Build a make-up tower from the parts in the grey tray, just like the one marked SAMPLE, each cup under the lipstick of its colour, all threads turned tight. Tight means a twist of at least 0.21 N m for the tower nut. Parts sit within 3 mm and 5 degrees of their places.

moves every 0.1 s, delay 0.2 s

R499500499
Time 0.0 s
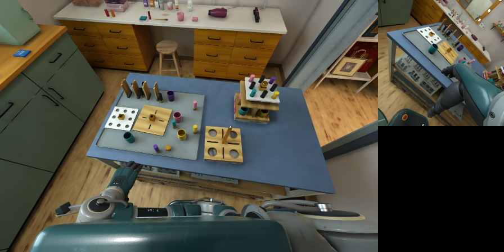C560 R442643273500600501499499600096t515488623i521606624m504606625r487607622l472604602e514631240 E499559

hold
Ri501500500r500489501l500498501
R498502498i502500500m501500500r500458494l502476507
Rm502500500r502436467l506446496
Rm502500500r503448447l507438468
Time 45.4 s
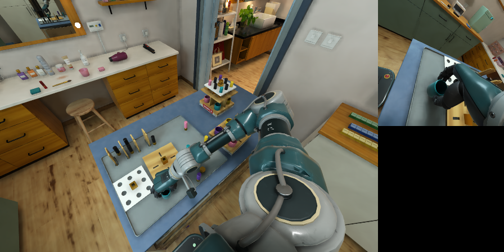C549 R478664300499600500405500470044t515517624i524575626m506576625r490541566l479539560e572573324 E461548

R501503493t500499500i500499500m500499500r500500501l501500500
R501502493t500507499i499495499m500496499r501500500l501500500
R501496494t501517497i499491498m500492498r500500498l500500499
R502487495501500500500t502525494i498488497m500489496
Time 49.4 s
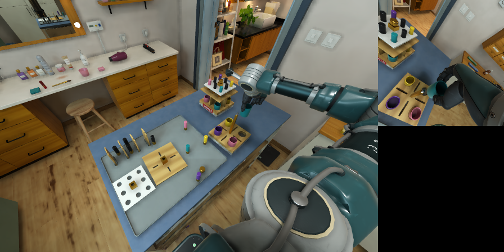C549 R576614381498600500579501561037t515519624i524570625m506572625r489543556l478542551e611550291 E461548

R511556499500506499500t501519496m500491497
R506557498t501517496
R503552498t501516497i498492498m500492498
R503544498501500500500
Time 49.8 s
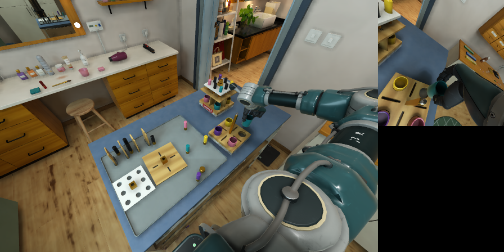C549 R582637381499600500586501552037t515520624i524570625m506572625r489543556l478541551e607551298 E461548

R502531497e471518534
R502519497e474515530
R501509497e477514526
R501503498t501511498i499495499m500495499e480514523
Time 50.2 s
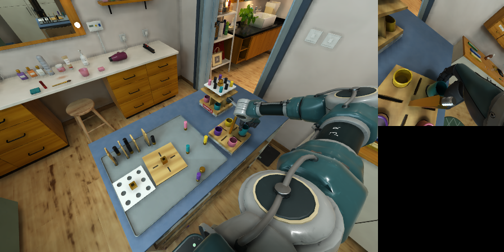C549 R583653381499600500586501552037t515520624i524570625m506572625r489543556l478542551e603555303 E461548

hold
Ri499494499
Rt501512498m500494498
R503501498500501500500
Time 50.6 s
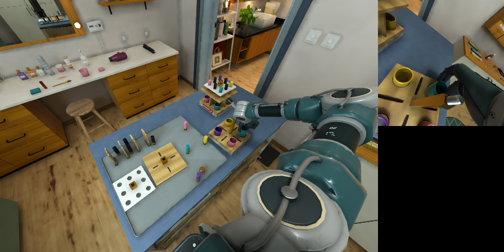C549 R582653381499600500586500552037t515519624i524571626m506573626r489543556l478542551e603555303 E461548

R505501500
R505502500500501500500
R504504499
R502506498
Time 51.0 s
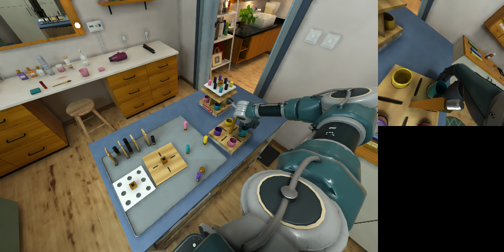C549 R583653382499600500586501550037t515519624i524571626m506573625r489543556l478541551e602555303 E461548

R502506497
R501506497
R502506497
R502506497
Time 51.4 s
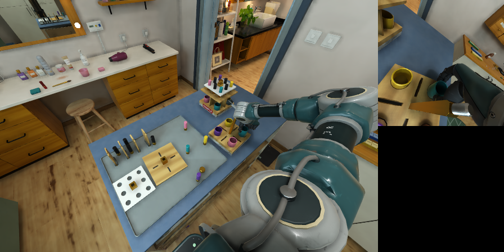C549 R584656382499600500586501550037t515519624i524571626m506573625r489543556l478542551e601556304 E461548

R502506497
R501506498
R501506498
R501506497
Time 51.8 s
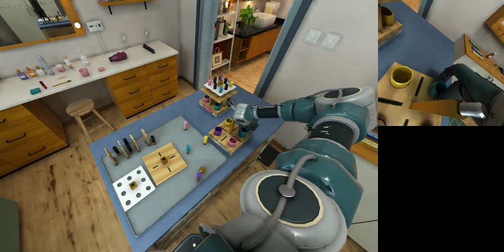C549 R584658382499600500586501550037t515519624i524571626m506573625r489543556l478542551e600557305 E461548

hold
Rt501514497i499493498m500493498
Rt501516497i499492498m500492498
Rt502518497i499491498m500491498
R501501498t501511498i499495499m500495499
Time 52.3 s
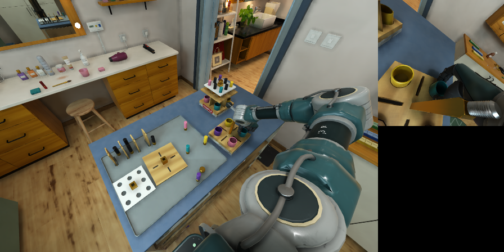C549 R584659382499600500586501550038t515519624i524571625m506573625r489543556l478542551e600557306 E461548

R501500498t500502500i500499500m500499500
Rt500499500i500501500m500501500
Rt500498500i500502500m500502500
Rt500498500i500502500m500502500
Rt500498500i500503500m500503500
Rt500494500i500509500m500507500r500498502l500499502
Rr500499504l501497503
Rt501496500r500498507l501498505
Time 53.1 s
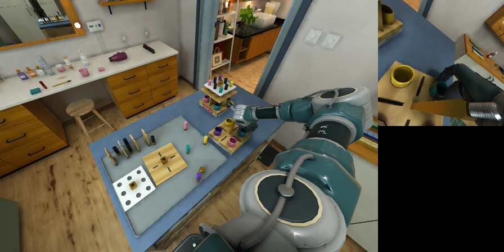C549 R583659382499600500586501550044t514516624i524574625m506576625r489543556l478541551e600557306 E461548

Rl500499503
R502498497500501500500r500500504l500500502
R502493498r500500502l500500502
R501486499500501500500r500500502
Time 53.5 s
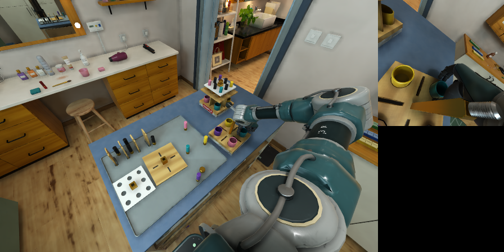C549 R584659382499600500587501550055t515511624i524581625m506582626r490541563l478539556e600557306 E461548

R501477498l501500502
R501469498r500500502l501500502
R502467498
R502470498r500499501
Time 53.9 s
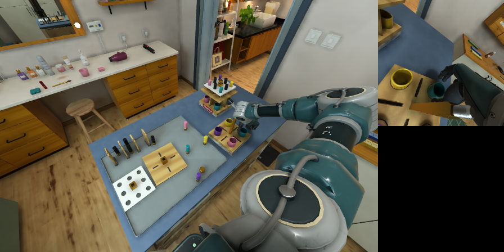C549 R584652382499600500587501549055t515511624i524581625m506582626r490541565l478539558e603554302 E461548

R502477498
R501485498
R501493498
hold
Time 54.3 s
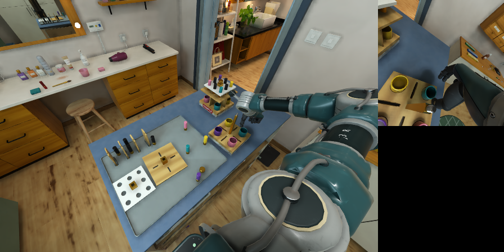C549 R584639382499600500587501549055t515511624i524581625m506582626r490540566l479539559e606552298 E461548

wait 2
Ri500502500m500499499
Rt500494501i498509501m499486494
Rt500486501i495517501m499471479
Rt500480499i493519499m500466461
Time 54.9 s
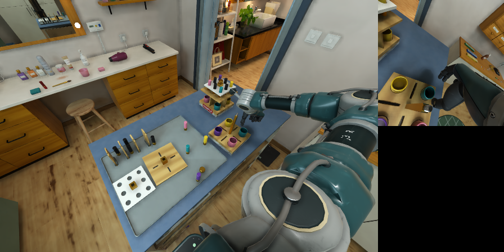C549 R584639382499600500587501549056t515510625i524584626m506578624r490540566l479539559e606552298 E461548

Rt500483498i494514497m501477458
Ri496507498m501491475
Rm501497490
Rm500500495
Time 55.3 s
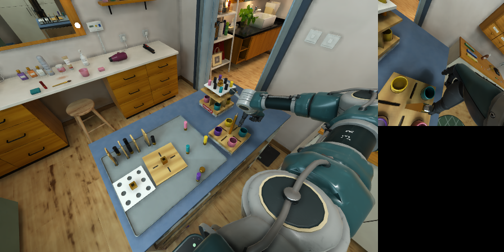C549 R584639382499600500587501549070t515489623i516603625m506544579r490540566l479539559e606552298 E461548

Rt500499500m500500496
hold
hold
hold
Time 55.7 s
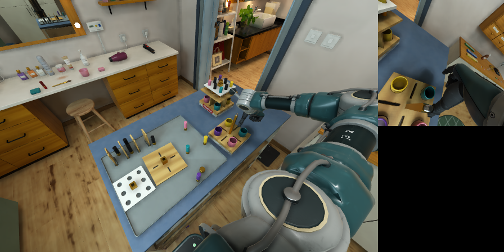C549 R584639382499600500587501549072t515487623i516605624m506543575r490540566l479539559e606552298 E461548

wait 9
R501492498
R500482498501501501500
R495470498
R489462497500500500500t500504502i499492502
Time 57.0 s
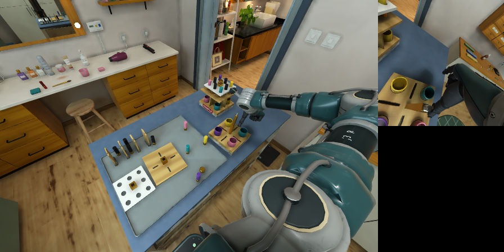C549 R583634382498600501587501548072t515488623i516605624m506543575r490540566l479539559e607552297 E461548

R476461496t500510502i499486502
R464467495500498500500t500513501i500484501
R453479494t500512500i500488500
R448490494500498500500t500509500i500490500
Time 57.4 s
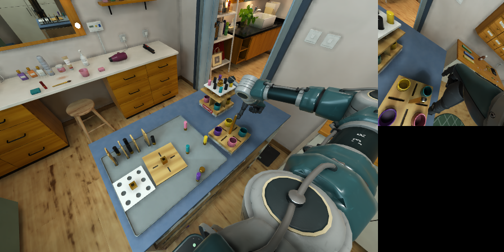C549 R574620381498600501587501550056t515497625i515592626m506543575r490540566l479539559e607552296 E461548

R446498494500498500500t500511500i500488500
R446502493t500512500i500489500
R445503492500498500500t500510500i500489500
R445503493500498500500t500510500i500488500e443512549
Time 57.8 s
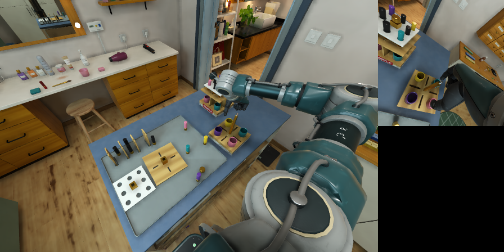C549 R548618379498600501586502552033t515512625i515577626m506543575r490540566l479539559e600554307 E461548

R445503493500498500500t500509500i500489500e440510546
R445502494t500509500i500494500
R445504493500498500500t500510500i500496500
R445504493500498500500t500505499i501492498m500500499r500500499
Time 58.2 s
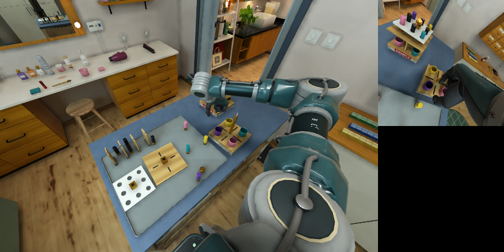C549 R528619378498600501584501554018t515522625i515566626m506543574r490540566l479539559e586556319 E461548

R445503492500498500500t500501500i500499500m500501500r501500500
R444503491500498501500t500503499i500498499e427511527
R443504490500497501500t500503500i499503501m500500501e425508523
R442503489500497501500t500503500r499500500
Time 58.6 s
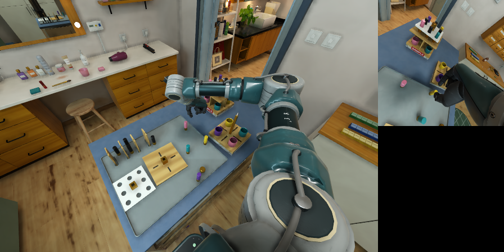C549 R502621375498600500583502556011t515528624i516562625m506544574r491540566l479539559e568560328 E461548

R442503488500496500500r499500500
R441503486500496501500
R440503484500495501500
R440503483500494501500
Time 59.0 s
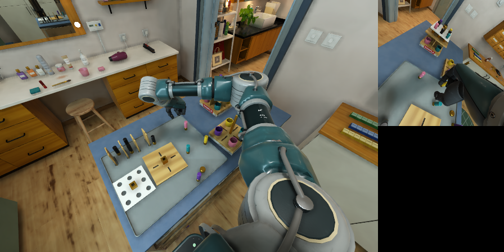C549 R481621374498600501582502557009t515529624i515564626m506543575r490540566l479539559e547561333 E461548

R439503481499494501500e419507492
R439505479499493501500e417506487
R440514477500492501500e420511480
R445525474500491502500e425519475
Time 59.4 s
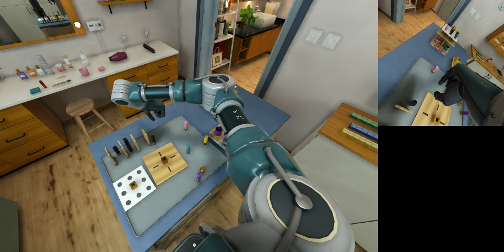C549 R458623372498600500580502559009t515529624i515564626m506543575r490540566l479539559e525563332 E461548

R458533473499491502500e435521474
R471535473498491502500e448524474
R482528474e458520478
R485519471498490502500e465515480
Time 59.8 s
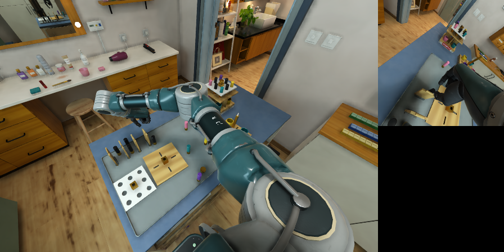C549 R445636371498600500580501560009t515529624i515564626m506543575r490540566l479539559e510569327 E461548

R485508470e468512482
hold
hold
hold
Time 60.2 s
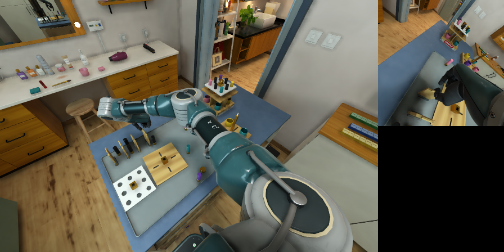C549 R445641372498600501580501559009t515529624i515564626m506543575r490540566l479539559e508572326 E461548

R482502466497488502500
R480505464496487502500
R480512464
R481516466
R482516466497488503500
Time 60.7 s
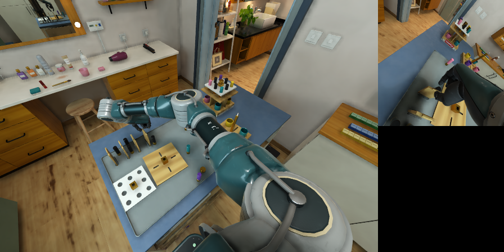C549 R444644371498600500579502561009t515529624i515564626m506543575r490540566l479539559e507573326 E461548

R482511466497488503500t500503500i501496500
R483505467t500505500i501493500
R482502466
Rt500505500i501493500
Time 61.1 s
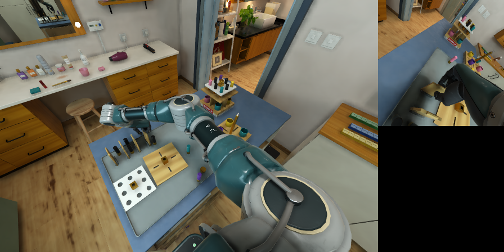C549 R444650371498600500579502561006t515532624i516561626m506543575r490540566l479539559e507576324 E461548

Rt500504500i501493500
Rt500504500i501493499
R481498465i500497499
R481497465t500508497i501491497m500500499r500500499
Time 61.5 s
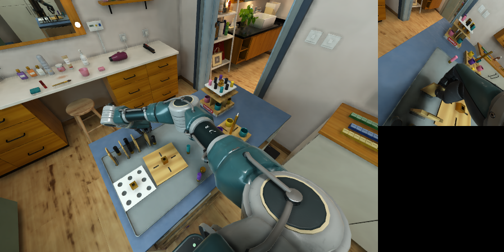C549 R444650371498600500579501561000t515536625i517555626m506543575r490540566l479539559e506576324 E461548

R482492467t501516494i502484494m500500497r500500497l500500498
R484484469t502522491i504478490l501500497
R486474471498490502500m500500497r500500497
R488466472498489502500i504478490m500500497r500500497l501501497
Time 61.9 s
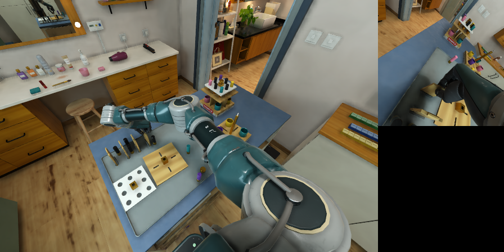C549 R444648371498600500579502561000t515537624i516553626m506543573r490540564l479539558e508575325 E461548

R495459479498487502500m500500497e487484498
R505458487499484502500m500500497r500500497l500500498e498481503
R517464497499481502500m500500497r500501497l500500498e509484506
R525474504499479501500e515487506
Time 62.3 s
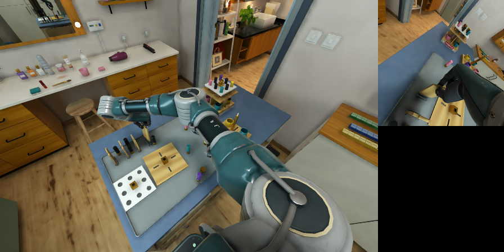C549 R449632374498600501576501565000t514538624i517552626m506544569r490540561l479540555e515567330 E461548

R531481510500478501500t504521492m500500497r500501497l500501498
R532484513500478501500
R534486514500478501500m500500497r500501498l500501498
R534487515500479502500
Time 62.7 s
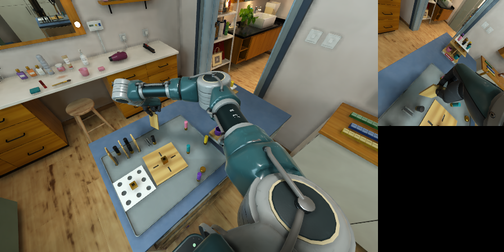C549 R462623384496600502563501578000t514538624i517553626m506544566r490541558l479540553e535559334 E461548

R535486516501479502500e519498499
R537486517501480502500t505521492m500501499r499502499l500501499e517498498
R539485515501480501500e516498497
R541486513500480501500e516499496
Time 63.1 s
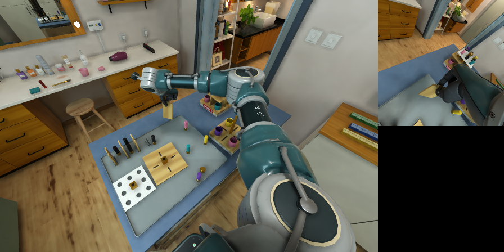C549 R482616398494600503540500592000t514538624i517553626m506544563r490542556l478541551e557556332 E461548

R543484510500480502500
R546484508501480502500
R548483505501480502500
R550485502500481502500
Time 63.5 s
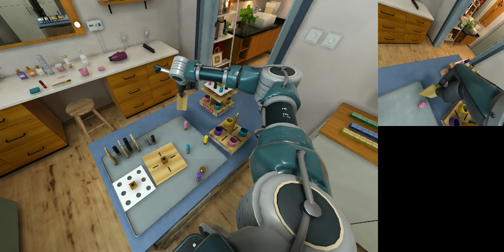C549 R503609407492600503516499599000t515538624i517553626m506545563r490543556l478542550e577554324 E461548

R552485499500482502500
R553485496500482502500
R553485492500482502500
R552485489501483502500
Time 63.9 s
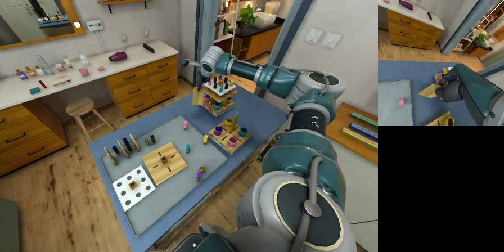C549 R522603409489599501494498600000t515538624i517553626m506545563r490543556l478542550e593553313 E461548

R553486486500483502500
R554488484500483502500
R553493482500483502500
R553499481500483501500
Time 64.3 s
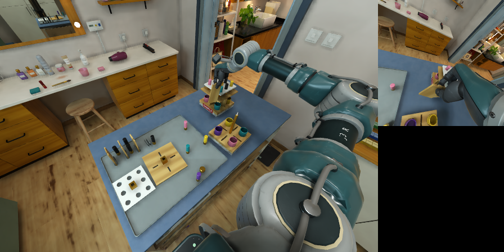C549 R544597405487599499470497595000t515538624i517553626m506545563r490543556l478542550e605553300 E461548

R551509481499484501500
R546521481499485502500t506521491
R537535483500487502500
R528544485500489501500
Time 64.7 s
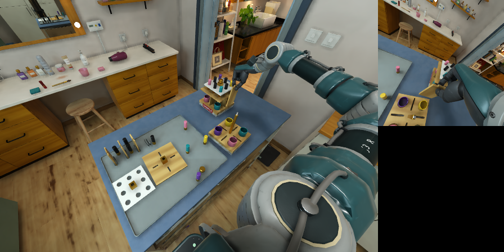C549 R565598398486599496450496586000t515538624i517553626m506545563r490543556l478542550e610552292 E461548

R516549487500493500500
R508548490500496500500
R503542492
R500534493500499500500
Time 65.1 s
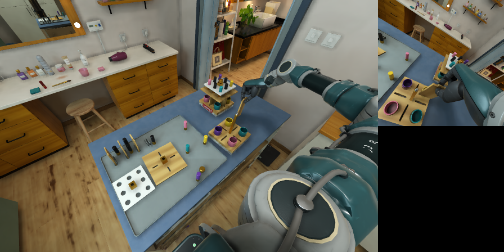C549 R575617393485599495439495579000t516538624i517553626m506545563r490543556l478542550e610552291 E461548

R499523494
R500515495
hold
R501502497
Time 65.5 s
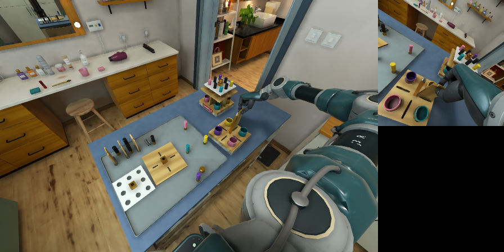C549 R575629391486599494438495578000t516538624i517553626m506545563r490543556l478542550e609552294 E461548

hold
hold
R501503497500503500500
R502507496501505500500
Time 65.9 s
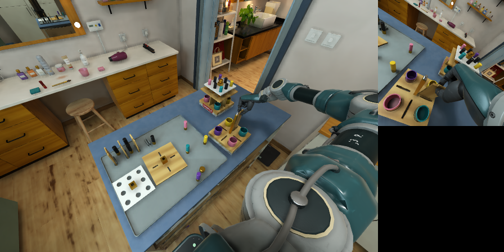C549 R575630391486599494438495578000t516538624i517553626m506545563r490543556l478542550e609552294 E461548

R503511495502507501500
R504512495503507502500
R503512495503505501500
R502511496502503500500
